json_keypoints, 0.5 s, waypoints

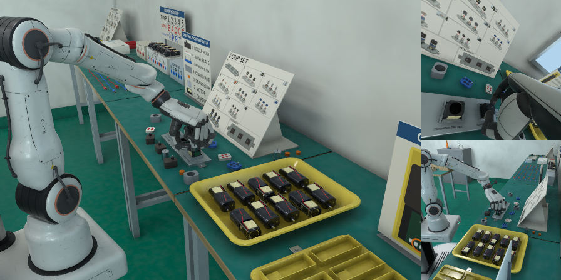R 536 41 34, 2 -10 -100, 71 -70 8, 8, tips 25 46 154, 25 86 156, 9 64 89, -15 61 80, -31 59 73. Base. Camera -145 -846 585, 59 69 -42, 76 -65 -2
{"arm": {"points": [533.7, 52.3, 153.4, 526.2, 50.4, 32.9, 545.9, 31.1, 35.1], "thumb": [24.9, 45.8, 154.0], "index": [25.2, 85.5, 156.3], "middle": [9.4, 64.2, 89.0], "ring": [-14.6, 61.0, 79.6], "little": [-31.1, 59.1, 72.8]}, "base": [0.0, 0.0, 0.000]}

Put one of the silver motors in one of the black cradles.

{"arm": {"points": [533.6, 52.6, 154.4, 525.8, 51.0, 33.8, 546.1, 31.0, 36.1], "thumb": [24.9, 44.8, 154.1], "index": [25.2, 86.7, 156.5], "middle": [9.4, 63.6, 89.9], "ring": [-15.0, 61.6, 79.1], "little": [-30.4, 59.0, 72.8]}, "base": [0.0, -0.2, 0.000]}
